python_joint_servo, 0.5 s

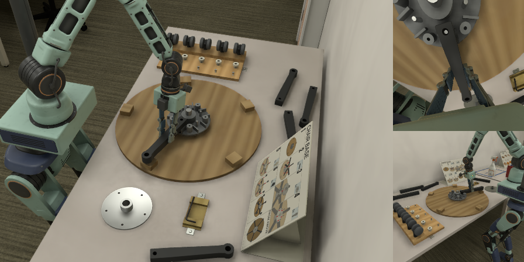R joints -56 37 -32 123 19 34 119, 369 140 60, -4 -19 -98, 95 -30 1, 28. Torso joints 388. Base. Camera 724 -862 1116, -17 69 -70, 97 25 1
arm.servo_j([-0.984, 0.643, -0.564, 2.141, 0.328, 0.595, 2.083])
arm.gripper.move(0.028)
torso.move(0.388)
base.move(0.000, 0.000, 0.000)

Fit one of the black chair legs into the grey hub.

arm.servo_j([-0.964, 0.659, -0.544, 2.143, 0.345, 0.571, 2.066])
arm.gripper.move(0.017)
